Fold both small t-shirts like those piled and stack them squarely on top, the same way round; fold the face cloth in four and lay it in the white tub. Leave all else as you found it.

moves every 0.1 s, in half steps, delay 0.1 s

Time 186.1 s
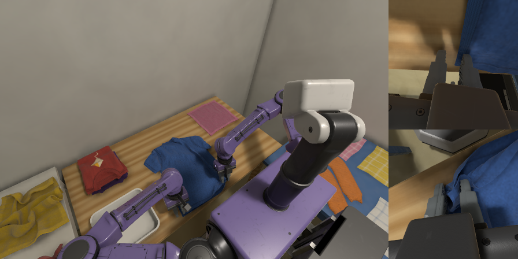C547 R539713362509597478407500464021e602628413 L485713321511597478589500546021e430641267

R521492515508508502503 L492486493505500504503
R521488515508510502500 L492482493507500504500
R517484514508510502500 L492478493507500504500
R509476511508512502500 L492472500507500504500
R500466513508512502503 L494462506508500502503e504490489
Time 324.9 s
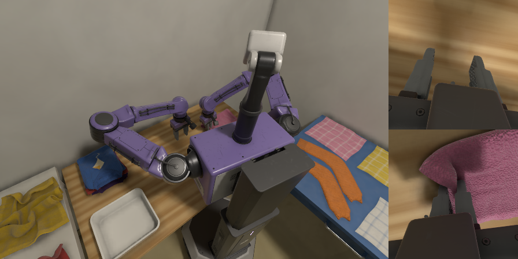C547 R524714451509599508579488560010e590615453 L483693416500600500580500560049e421620363

R507502504
hold
R505502504500500500500
hold
hold
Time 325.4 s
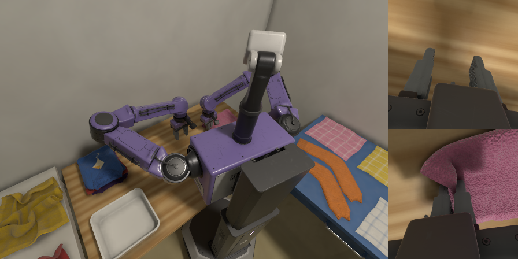C547 R525714452510599507579488560009e590615453 L483693416500600500580500560049e420620363

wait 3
R504496501
R503490503
R505482504499500502500
R507476504497500503500
R509470505496500505500
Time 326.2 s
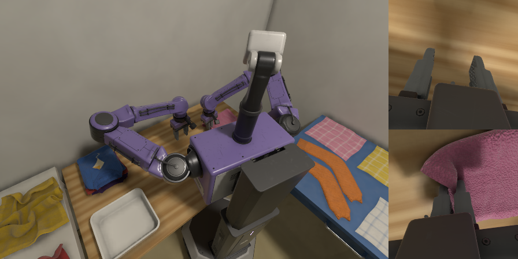C547 R525712452509599507579488560009e592614453 L483693417500600500580500560049e420620364

R510468507496500505500e532498499
R512468510496500505500
R513470512494500506500
R518470516493500508500
R520468517493500510500
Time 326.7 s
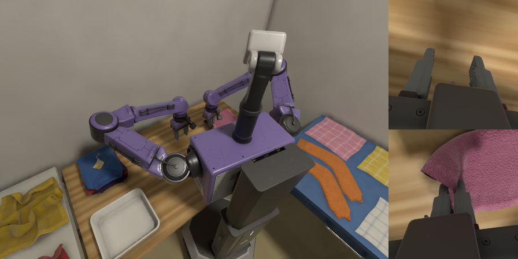C547 R527707454506600505579493560009e599613452 L483693417500600500580500560049e420620364

R524468518490500512500
R525470520490500514500
R526474523490500514500
R530476524490500514500
R532476526489500515500
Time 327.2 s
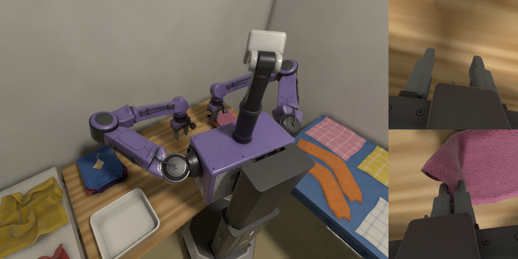C547 R533700458496600498579505560009e614614451 L483693416500600500580500560049e420620363

R535478528487500515500e571530488
R535482530486500517500
R537488530486500517500
R535496530486500517500
R535500528487500515500
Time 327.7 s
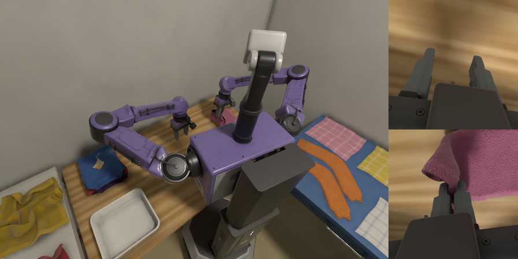C547 R539696463486598490578518560009e625619448 L483693417500600500580500560049e420620364

R534506527487500515495
R534508527489500515500
R532512526488500517500
R532514526489500515500
R530516526487500515500
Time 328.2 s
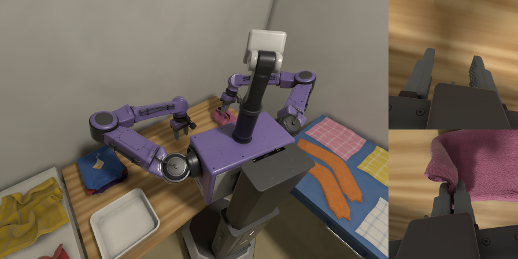C547 R547698470473594480575533557008e635626445 L483693416500600500580500560049e420620364

R530518526487500515500
R528520523489500515500
R528524523489500515500
R527524521492500512500
R523526520493502510500
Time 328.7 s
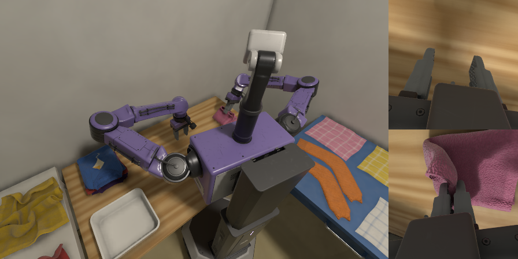C547 R553702475464589472571546554008e639631443 L483693416500600500580500560049e420620364

R520526517493502508500
R518528516494500506500 L500500500
R518526516496500505500
R517526514497500503500
R514522510
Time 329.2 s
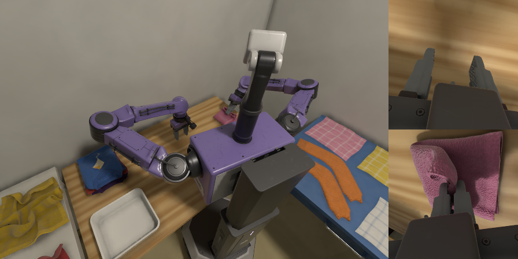C547 R557707478459586469568552552008e640634443 L483693417500600500580500560049e421620364

R510518507499500502500
R506512506
hold
hold
hold
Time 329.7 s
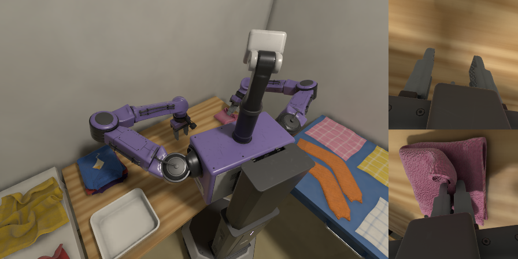C547 R559710480458585468568553552008e640635443 L483693417500600500580500560049e421620364

R502500501 L502500501
R503500503501500496510 L505500504
R505498504504500495500e503506499 L508500507
R505498504507500492504e500500500 L512500510
R505498504509500490500 L513500512
R505498504510500486500 L514498515
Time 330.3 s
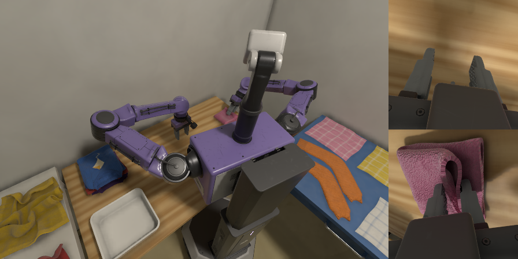C547 R560710480461587470569549553022e640635443 L485693418500600500580500560049e422619366

R506498506510500486500 L518500516
R510498507511500485500 L520500517e510502522
R514500510511500485500 L523500520e515504528
R517500514514500483500 L526500523501500498500
R519502514514500483500 L533502529
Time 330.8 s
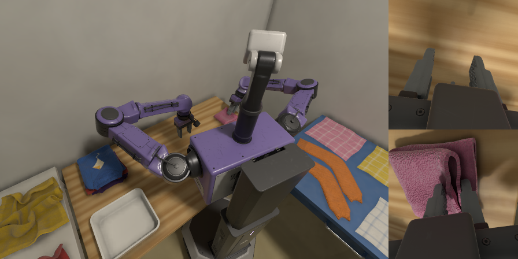C547 R562710482470593477574538556022e639633443 L488693421500600500580500560049e425619371

R521500515514500483500 L540504533501500496503
R522500515511500485500 L549506538503500497500
R522500515510500486500 L554506544504500495500e535508549
R522498517508500488500 L557506547e538512552
R522498517508500488500 L562508550504500495500
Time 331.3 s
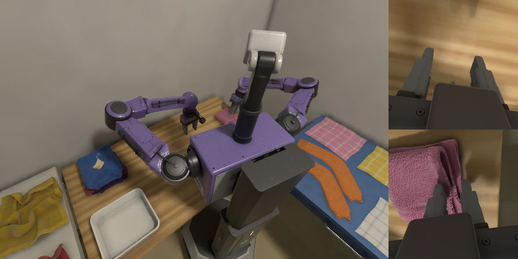C547 R566710485480597486577524559022e639631443 L497694429502600501580498560052e432620380

R522496517508500488500 L563510553506500495500
R521494515507500490503 L566510556506500494500e549514551
R519486512507500490500 L568508557506500494500e550518549
R517480512507500492500 L569510555506500494500e552520548
R516472509507500492500 L567510554506500494500e554520544
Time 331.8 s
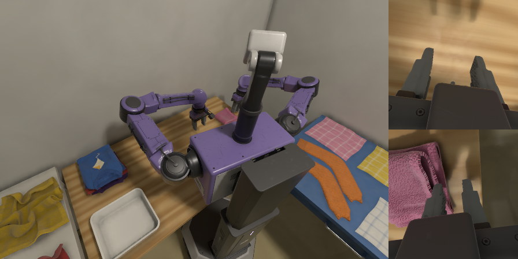C547 R570709488487599490579516560025e639630443 L509696439505600504580494560052e440622389

R516466509506500494500 L565510554506500494500e553520539
R519462506504500493500 L563508553506500494500e553522537
R522456505504500493503 L560508550506500494500
R525454501504500493500 L555508546504500493500
R525450499 L550508541504500495500
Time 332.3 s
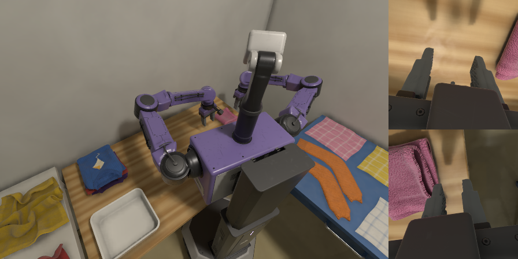C547 R574701490493600495579509560028e642628440 L524698451509599507579488560052e453626399

R523454499504500495500 L543506536504500495500
R520460498 L537506530
R511476497e511504493 L523504520503500497500e519512508
L512502510e509508505
L503500503e501508503
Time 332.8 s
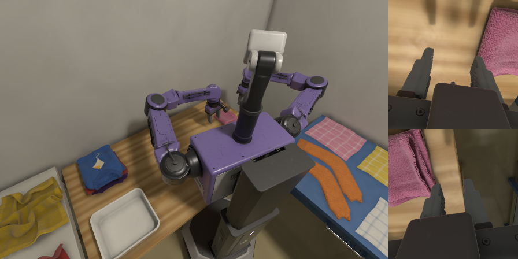C547 R578693490495600497580506560028e644627438 L532699457512599509579485560052e460629402

hold
R500498500
hold
L507502504
L518504516503500499500
R500500500 L534508527503500497500
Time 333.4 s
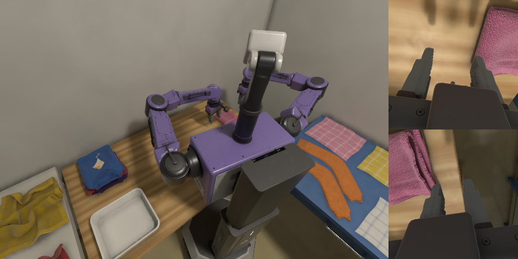C547 R578693489496600497580506560028e644627438 L533699458513599509579484560052e461629402

L543512536
L548516540504500495500e551526518
L546518539e552530516
L540520533504500495500e539530510
L530520526504500495500e531522508
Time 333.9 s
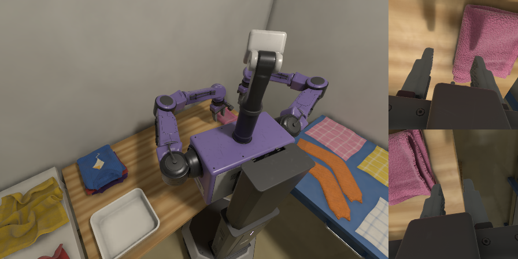C547 R578693490496600497580506560028e644627438 L541702464515598511578482559052e469633405

L521522519e522522505
L514526515505500497500
L512528510
L508530507
L505530506
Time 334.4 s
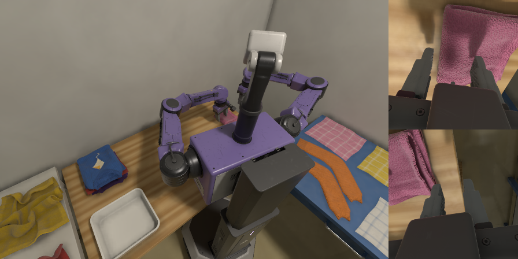C547 R578693490496600497580506560028e644628438 L546707468517598513578478559052e475638406

L503530503501500498500
L500528500
L500524500
L500518500
L503510503
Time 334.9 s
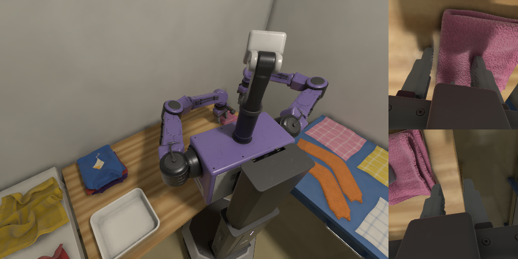C547 R578693490496600497580506560028e644628438 L546713469518597514578477559052e476641407

L505504504500500500494
L507504504
L508502507500500500490
L506500506
L506500506500500500492
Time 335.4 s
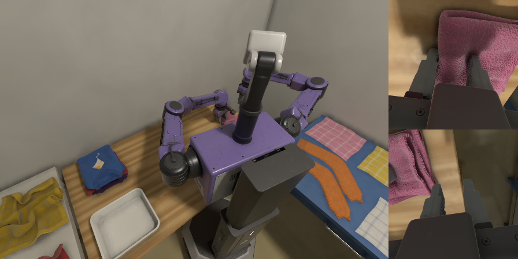C547 R578693490496600497580506560028e644628438 L547714470518597514578477559041e477641407

L507500504
L507500504500500500496
L507500504
L507500504500500500493
L506500506e510510501
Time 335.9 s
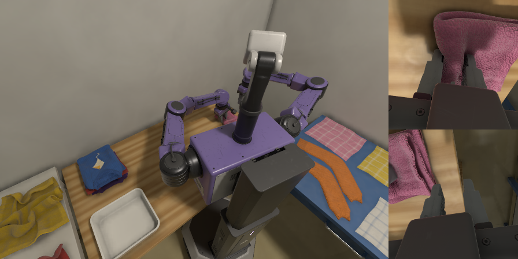C547 R578693489496600497580506560028e644628438 L549713471518597514578477559023e479641407

L505500506500500500495
L505500506
L505500504
hold
hold
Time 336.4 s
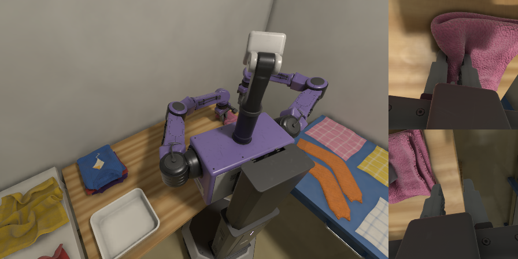C547 R578693489496600497580505560028e644628438 L550713472518597514578477559019e481643407

hold
L500502500499500502492
hold
hold
hold
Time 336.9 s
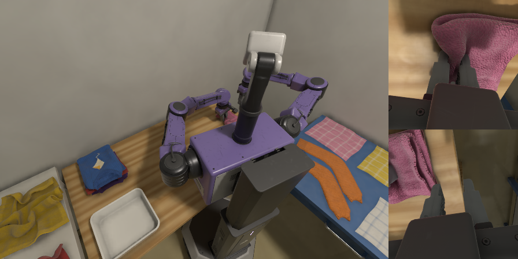C547 R578693489496600497580506560028e644628438 L550713472518597514578477559015e481642407

L498502499500500500493
L500502500500500500493
L498502499500500500493
L500502500500500500493
L498502499500500500494
hold
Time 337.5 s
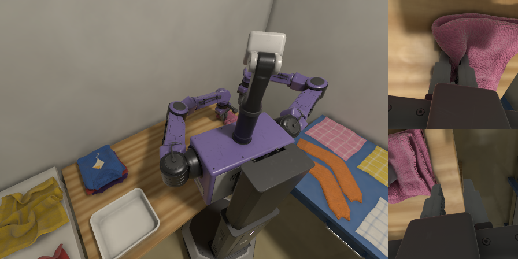C547 R578693489496600497580506560028e644628438 L550713472518597514578477559013e481642407

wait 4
L498498499
L498492499497500501500
L496482499497500503500
L496476499
L495470496497500503500
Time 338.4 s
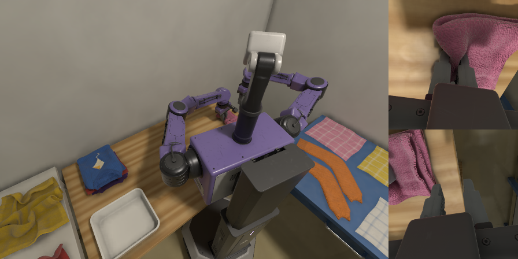C547 R578693490496600497580506560028e644628438 L550711472517598513578478559012e481642407

L495468496497500503500
L493464496496500505500
L493462496e498482499
L493462496496500505500e499482497
L491460495e497484501
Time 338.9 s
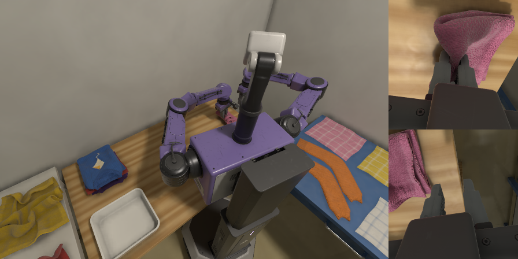C547 R578693490496600497580506560028e644628438 L549703471515598511578482559012e481637407

L488460492496500505500
L485458489496500505500
L479456485496500507500
L476452484494500506500
L470452482494500506500
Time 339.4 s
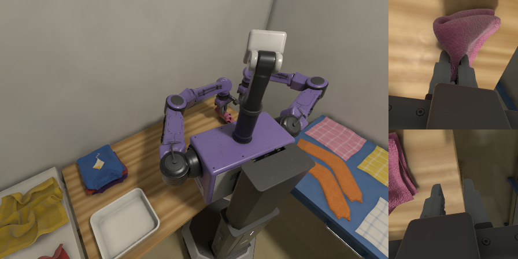C547 R578693490496600497580506560028e644627438 L546696469511599509579485560012e479633406

L466452481494498505500e475472494
L465456479496500505500e469474492
L461460476496500505500e465476491
L456464472494502506500
L451466468494502506500
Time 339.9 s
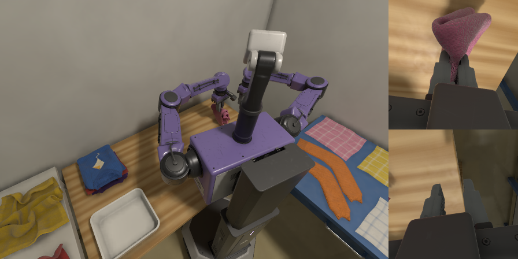C547 R578693490496600497580506560028e644627438 L539686465508599506579490560012e474627405

L440468463494502506500
L431468458496504507500e433472473
L420470452496506507500e426474469
L413472448494508506500e421482465
L408474445494510506500
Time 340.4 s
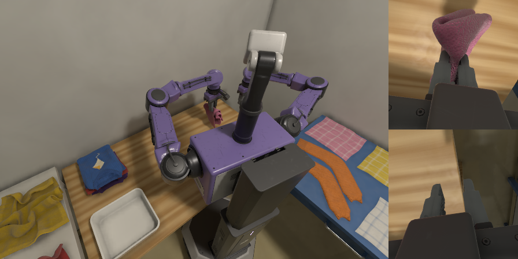C547 R578693490496600497580506560028e644627438 L524679456503600503582495558012e458620399

L404474443494510505500
L403476443496512505500e417482445
L404478443496510505500e420488442
L408482445497510503500e424496441
L412482448497510503500e429496438
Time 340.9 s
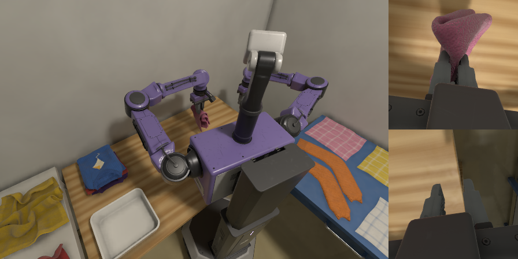C547 R578693490496600497580506560028e644628438 L504674444501600501586499552012e441617388

L413484448497510501500e433500438
L415486451497510501500e437502434
L415488451497510501500e440506431
L413488450497512501500e443510428
L411488450499512502500e446512425
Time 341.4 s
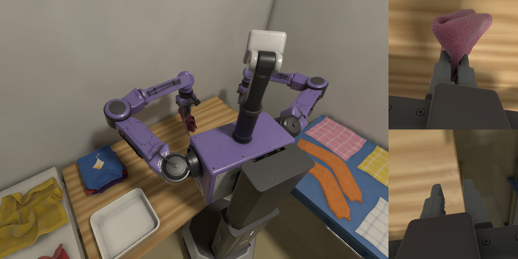C547 R578693490496600497580506560028e644627438 L488672435500600501589499547012e430617377

L411488450499512502500e448512419
L411490450499510502500e453516421
L412490452497510501500
L417492456497510501500
L423492459498510499500
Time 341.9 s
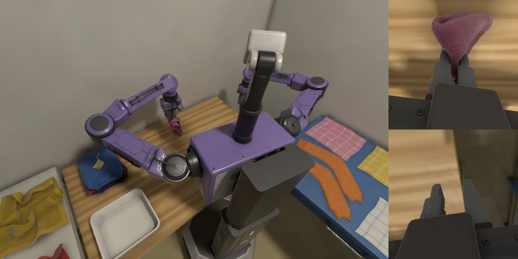C547 R578693490496600497580506560028e644627438 L469669424500600500592500539012e418620358

L430494462500510500500
L437494466500510500500e480522442
L448496471
L461498477497506501500
L475498486
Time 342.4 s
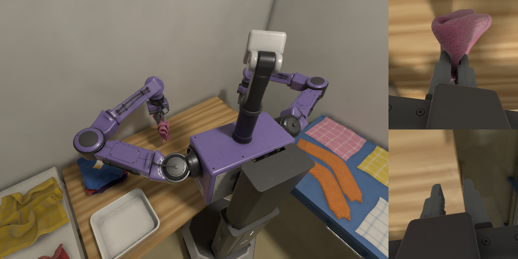C547 R578693489496600497580506560028e644628438 L457668418500600501594499534012e414624347

hold
hold
L500500500
hold
hold
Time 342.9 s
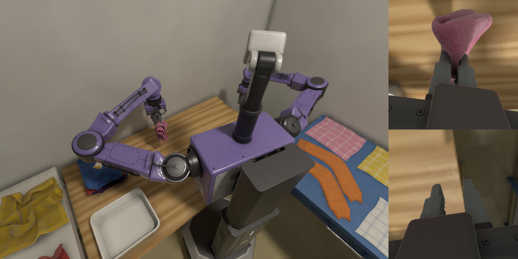C547 R578693490496600497580506560028e644628438 L455668417500600500594500533012e414624345

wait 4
B499500500
B493500506
B481500517
L501498496502502501500 B466499531
R500494494 L501496490 B452498543
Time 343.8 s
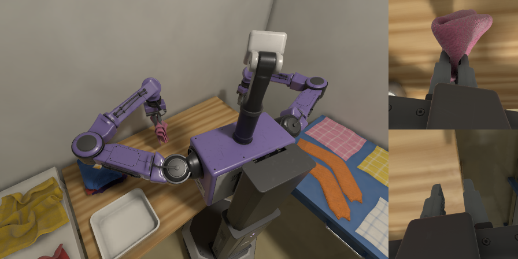C547 R576694487496600496578506562028e644628435 L454668411500600499593500536012e417624334

B442497551
R499496496 B436497556
L501498498500498500500 B434497558
R500502500 B435497557
B439497554
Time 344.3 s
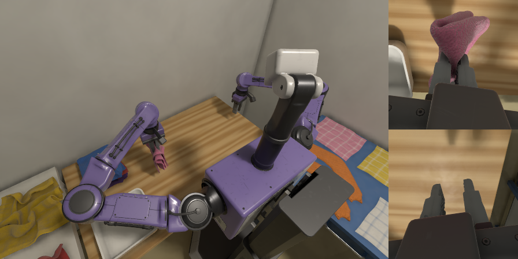C547 R565693466496600496567505574028e640627428 L458668371500600500587500550012e431625292

B446497547
B457498538
R501502504 B471499525
L498502508 B486499511
R500504506 L497504510
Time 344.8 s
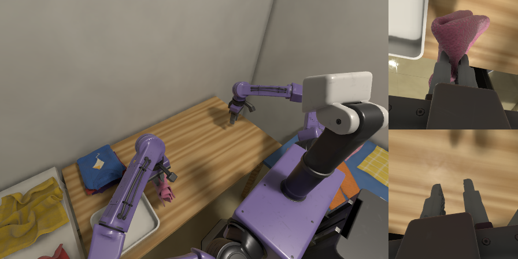C547 R559692444497600496554505584028e638627419 L467667333500600501578500563012e454624252

hold
hold
hold
hold
hold
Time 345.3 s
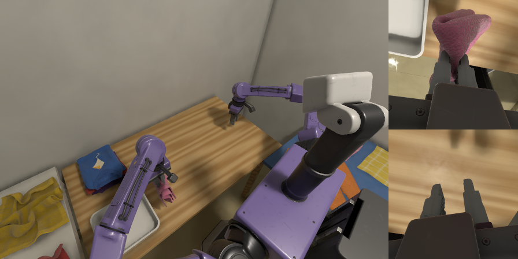C547 R559693445497600495554506584028e638627419 L467668334500600500578500563012e453624252

hold
hold
hold
B500500500
hold
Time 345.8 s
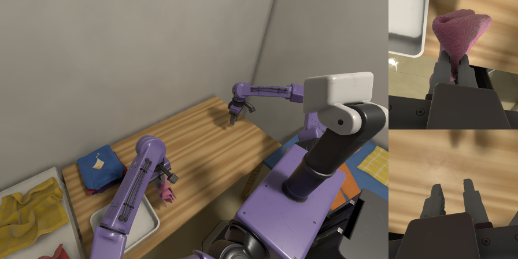C547 R559693445497600495554506584028e638627419 L467668334500600500578500563012e453624252

hold
L495498496500500500500
L488496492500502500500
L479494487500504500500
L472494483500504500500
L468494482500504500500
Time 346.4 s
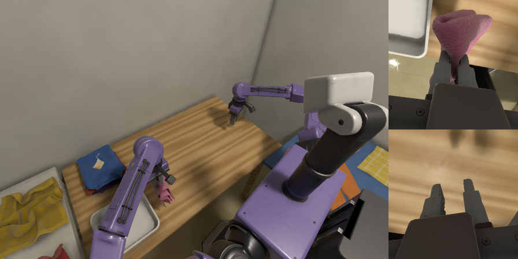C547 R559693445497600495554506584028e638627419 L464667333500600500579500562012e454625250

L467496479
L467498479
L465500479501500498500
L463500478
L463502476501500496500
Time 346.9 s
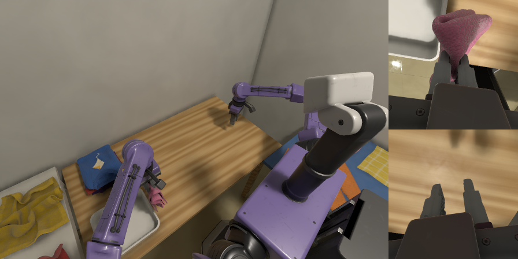C547 R559693445497600495554506584028e638627419 L457667329501600501580499560012e455627246

L463504476503500497500
L465506477503500497500
L467512477503500497500
L470520480503500497500
L474530482503498497500
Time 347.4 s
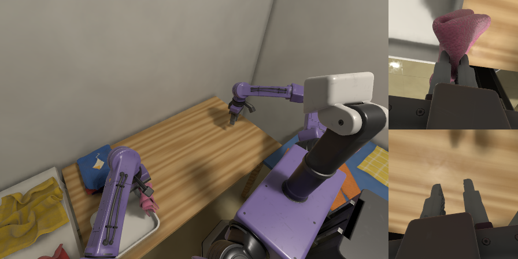C547 R559693445497600495554506584028e638627419 L451668324503600502580496560012e456629241

L476536484503498497500
L478540483503500497500
L478542485503500497500
L481542486503500497500
L483544486
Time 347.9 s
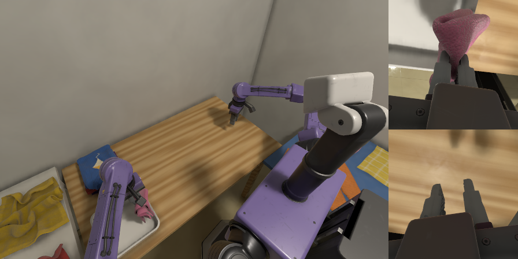C547 R559693445497600495554506584028e638627419 L445677321506600504580493560012e457633236

L485542487
L485542487501500496500
L483536486503500497500
L481532486504500495500
L481528486504498495500
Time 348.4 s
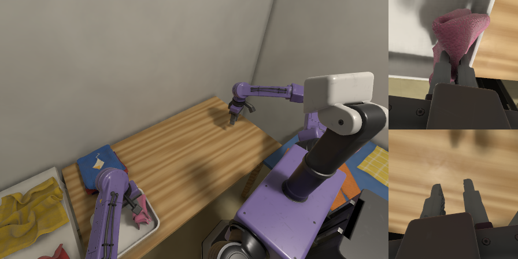C547 R559693445497600495554506584028e638627419 L442685318508600506580491560012e458636233

L480526483504498495500
L478524483504498495500
L478522483506500494500
L478520483506500494500
L478518483506500494500
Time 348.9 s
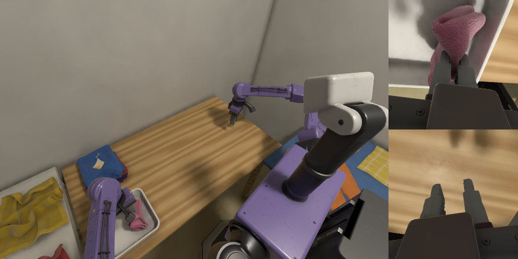C547 R559693445497600495554506584028e638627419 L438690315512599509579485560012e459638231

L478518483504500495500
L480520483504500495500
L478524483
L478526483
L478528485503500499500
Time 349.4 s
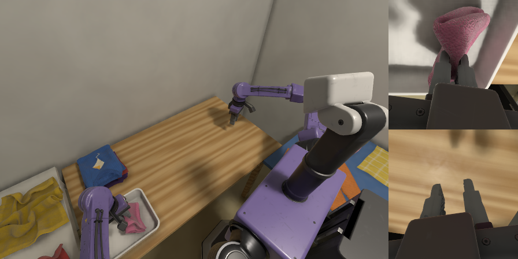C547 R559693445497600495554506584028e638627419 L433695311515598511578482559012e460639229

L479530485
L481532486
L481532486
L481532486
L483532486497500501500
